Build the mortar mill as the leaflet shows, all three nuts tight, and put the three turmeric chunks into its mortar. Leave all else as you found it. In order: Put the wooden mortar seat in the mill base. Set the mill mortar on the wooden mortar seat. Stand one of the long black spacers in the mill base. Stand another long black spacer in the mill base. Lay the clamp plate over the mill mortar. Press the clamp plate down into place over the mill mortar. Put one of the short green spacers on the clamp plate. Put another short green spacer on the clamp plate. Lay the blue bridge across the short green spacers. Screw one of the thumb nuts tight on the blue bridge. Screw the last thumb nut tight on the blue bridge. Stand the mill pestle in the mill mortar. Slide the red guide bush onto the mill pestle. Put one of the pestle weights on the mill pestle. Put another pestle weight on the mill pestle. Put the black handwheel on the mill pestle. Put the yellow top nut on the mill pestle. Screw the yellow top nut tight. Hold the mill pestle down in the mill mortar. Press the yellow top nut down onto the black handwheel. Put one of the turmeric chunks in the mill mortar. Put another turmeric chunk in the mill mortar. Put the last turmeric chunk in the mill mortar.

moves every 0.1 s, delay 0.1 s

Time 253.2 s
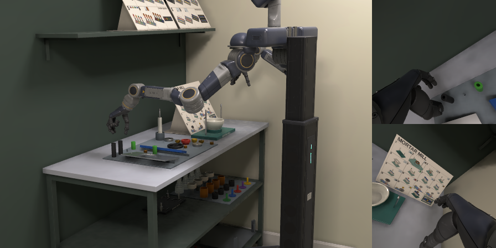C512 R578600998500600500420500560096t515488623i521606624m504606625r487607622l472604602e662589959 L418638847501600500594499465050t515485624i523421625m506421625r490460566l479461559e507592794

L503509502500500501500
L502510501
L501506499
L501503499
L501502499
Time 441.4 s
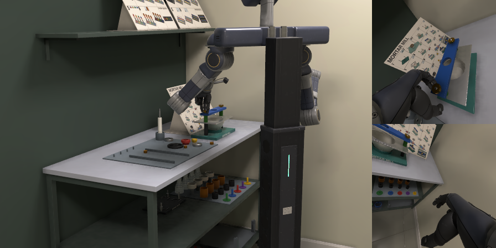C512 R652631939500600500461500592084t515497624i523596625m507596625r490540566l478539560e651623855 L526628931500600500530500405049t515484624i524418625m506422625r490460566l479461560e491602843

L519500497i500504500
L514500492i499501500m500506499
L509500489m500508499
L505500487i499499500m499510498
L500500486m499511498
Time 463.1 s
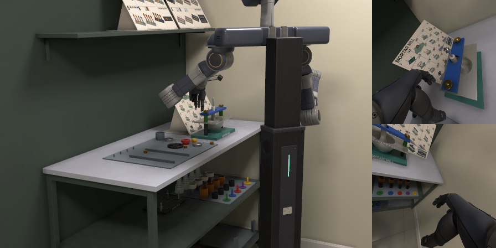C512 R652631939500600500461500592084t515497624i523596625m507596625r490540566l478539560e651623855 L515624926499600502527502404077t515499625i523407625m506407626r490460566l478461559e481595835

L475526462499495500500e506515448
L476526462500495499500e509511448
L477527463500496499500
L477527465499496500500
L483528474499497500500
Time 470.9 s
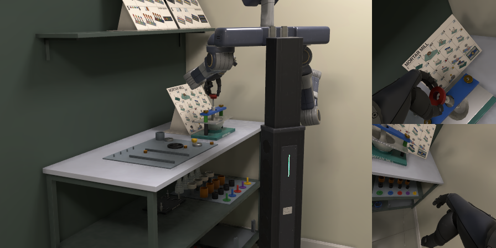C512 R652631939500600500461500592084t515497624i523596625m507596625r490540566l478539560e651623855 L536610959501600501577500436043t515485624i524427625m507427625r490457556l478458551e510578881

L500522498e500507497
L500515498
L500510499
L500509499
L500509498
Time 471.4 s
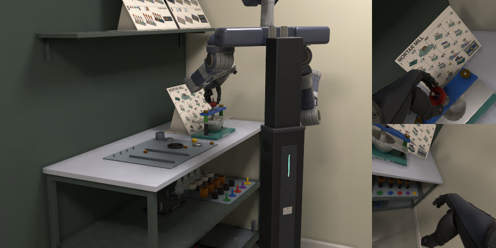C512 R652631939500600500461500592084t515497624i523596625m507596625r490540566l478539560e651623855 L536620959501600501577500436043t515485624i524427625m507427625r490457556l478458551e510583878

L501511497
L500510498
L500507498
L500507498
L500507499
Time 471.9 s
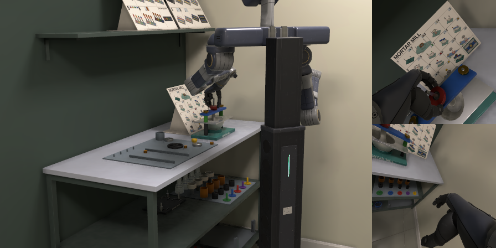C512 R652631939500600500461500592084t515497624i523596625m507596625r490540566l478539560e651623855 L536626958500600501577500436043t515485624i524427625m507427625r490457556l478458551e510585877

L500504499
hold
hold
L499500498t501486498i499507499m499508498
Lt500495500i500502500m500503500
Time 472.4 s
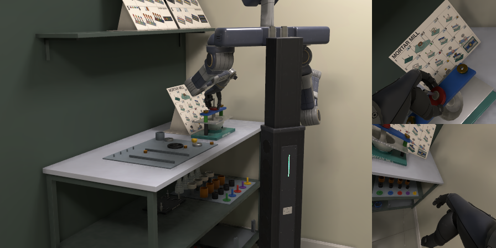C512 R652631939500600500461500592084t515497624i523596625m507596625r490540566l478539560e651623855 L537628958501600501577500436043t515485624i524427625m507427625r490457556l478458551e511586877

Lt500501500i500499500m500499500
Lt500502500i500498500m500498500
Lt500503500i500497500m500497500
L500497499t500504500i500496500m500496500
L500486499t500510500i500487500m500487500r500502504l500502504
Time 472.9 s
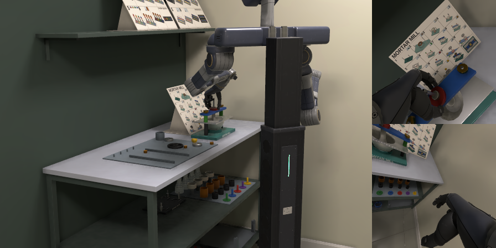C512 R652631939500600500461500592084t515497624i523596625m507596625r490540566l478539560e651623855 L536628958501600501577500436049t515488624i524424625m506424626r490457556l478458551e511586877

L499475496t500513500i500483500m500483500r500501504l500501503
L494474483500503500500t500509500r500502507l501502506
L489479469499507500500r500500504l500500503e473503484
L485491459499510500500r500500504l500500503e467511473
L483503453500511500500r500500502l500500502e468519463
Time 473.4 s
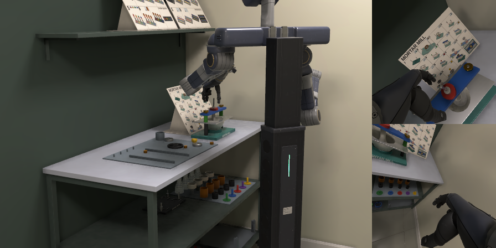C512 R652631939499600500461500592084t515497624i523596625m507596625r490540566l478539560e651623855 L534617950500600501572500431079t515500624i524407625m507406626r490459563l478460556e504585874

L483508451500511500500r500500502e471521457
L483508451499512500500e474520453
L483509451499512500500r500500501l501500501e477519449
L483509451499512500500r500501501e481517446
L484508451499511500500e485514443
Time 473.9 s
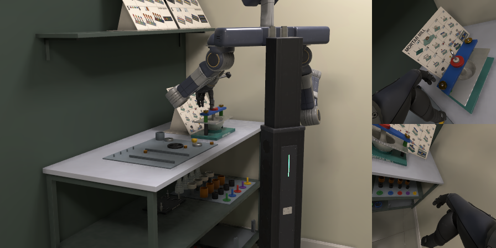C512 R652631939500600500461500592084t515497624i523596625m507596625r490540566l478539560e651623855 L524621923500600501555501416079t515500624i524407625m506406626r490459565l478460559e489596849

L484508452499511500500l500501501e489510439
L484510453499512500500e492506434
L484514454499511500500e496501430
L486522458499509500500e500495430
L488531464500508500500e503489436
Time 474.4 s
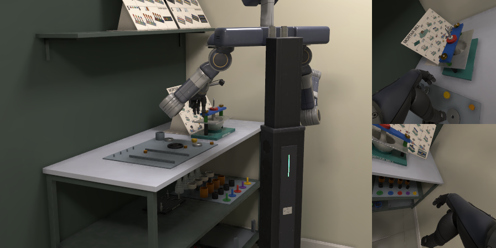C512 R652631939500600500461500592084t515497624i523596625m507596625r490540566l478539560e651623855 L516628897500600500536500407079t515500624i524407625m506406626r490460566l478461560e484601813

L491539474500506500500e505489451
L495544484499504500500e507493469
L498541492
L499534497
L500523499
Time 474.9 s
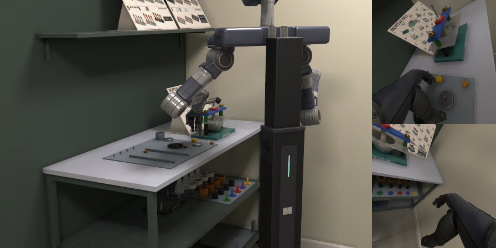C512 R652631939500600500461500592084t515497624i523596625m507596625r490540566l478539560e651623855 L512649887500600500528500404079t515500624i524407625m506406626r490460566l478461560e487597790

L500514499
L501507499
hold
L500500499
hold
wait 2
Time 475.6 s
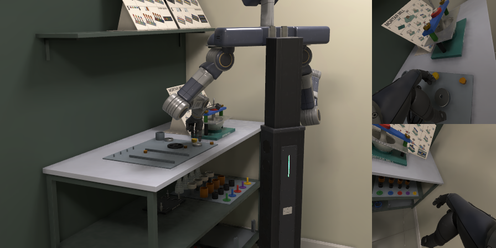C512 R652631939500600500461500592084t515497624i523596625m507596625r490540566l478539560e651623855 L512655887500600500528500404079t515500624i524407625m506406626r490460566l478461560e489599789

hold
hold
L501499500
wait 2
L501500499
hold
Lt500496500i500504500m500504500
L500505499i500505500e498499501
L500510499t500495500i500505500m500505500e496498502
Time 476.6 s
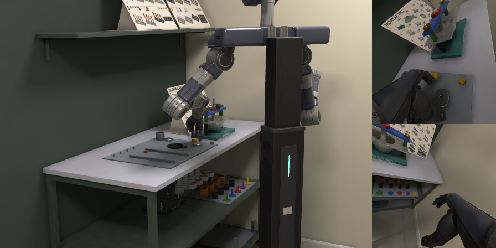C512 R652631939500600500461500592084t515497624i523596625m507596625r490540566l478539560e651623855 L513655887500600500528500404075t515499624i524409625m506408626r490460566l478461560e489599789

L500512500t500496500i500505500m500505500e495497503
L501512500t500496500i500505500m500505500e495498503
L500511499501500500500t500496500i500505500m500505500
L500509499t500496500i500505500m500505500
L501505499t500496500i500505500m500505500
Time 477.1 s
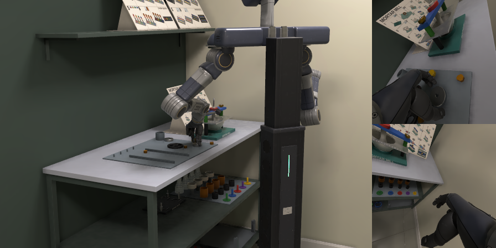C512 R652631939500600500461500592084t515497624i523596625m507596625r490540566l478539560e651623855 L512662888500600500528500404062t515493624i524417625m506416626r490460566l478461560e487598791

L500503499t500496500i500505500m500505500
Lt500496500i500505500m500506500
Lt500496500i500505500m500506500
Lt500496500i500505500m500506500
Lt500496500i499500500m500500499
Lt500496500i499502500m500503499
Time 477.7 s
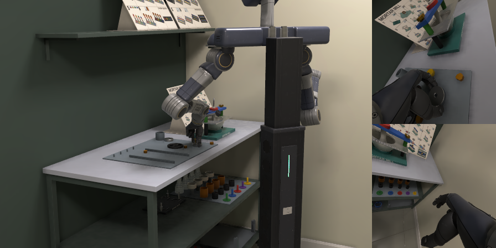C512 R652631939500600500461500592084t515497624i523596625m507596625r490540566l478539560e651623855 L512663888500600500528500404048t515486625i524423626m506423625r490460566l478461560e488599791

Lt501486498i499507499m500507498r500500498l501499498
Lt502477496i499513498m500513497r500500497
Lt502474494i499514497m500514496l501500497
Lt502473494i499515497m499515496r500500497l501500498
Lr500500497l500500498
L501497500l500500498
L501486499m500514496r500500497l500500498
L501473499
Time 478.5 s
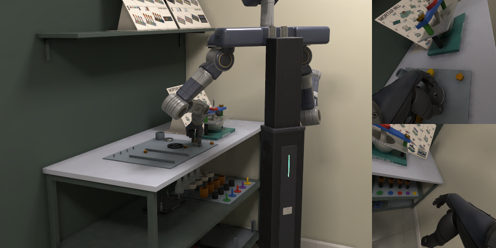C512 R652631939500600500461500592084t515497624i523596625m507596625r490540566l478539560e651623855 L512663888500600500528500404044t515485624i524426625m506426625r490460561l479460555e488599791

L500459499t501473494r500499497l500499498
L500450500
L503448504
L505450511r500499498l500499498e486495526
L508455522500501500500e486499541
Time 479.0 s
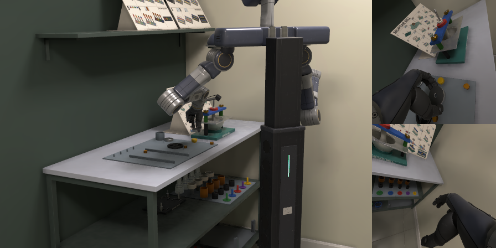C512 R652631939500600500461500592084t515497624i523596625m507596625r490540566l478539560e651623855 L513641888500600501528501404044t515485624i524426625m506426625r490459558l478459553e483594793

L511462532e489502555
L514471539t502473494r500498499e493501563
L516477544500500500500e497496565
L517480546e501492562
L518482546501501500500e504488558
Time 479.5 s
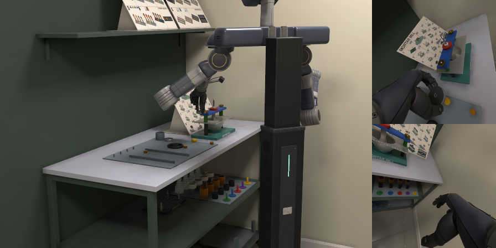C512 R652631939500600500461500592084t515497624i523596625m507596625r490540566l478539560e651623855 L519622907500600500527500404044t515485624i524426625m506426625r490457556l478459551e477593823

L518482546501501500500e507485554
L517482546e511483551
L517482546e514482547
L517483546501501499500e516481543
L516483546e518480539
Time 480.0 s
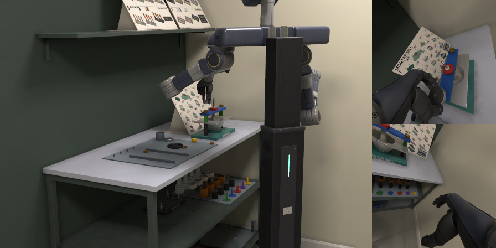C512 R652631939500600500461500592084t515497624i523596625m507596625r490540566l478539560e651623855 L528613933501600499526499404044t515485624i524426625m506426625r490457556l478459551e482584853

L515483544e521480536
L513485539e520482530
L510489531e518486523
L506497518501501500500e511494512
L501505506e503501502
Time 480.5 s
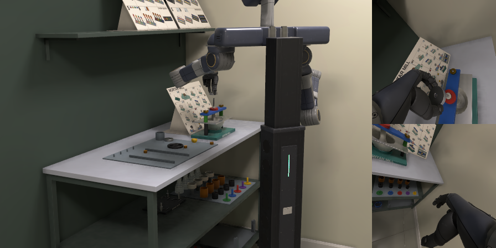C512 R652631939500600500461500592084t515497624i523596625m507596625r490540566l478539560e651623855 L536605957502600499525499403044t515485624i524426625m506426625r490457556l478459551e493574872

L498506500
hold
L498500498
L499500498
hold
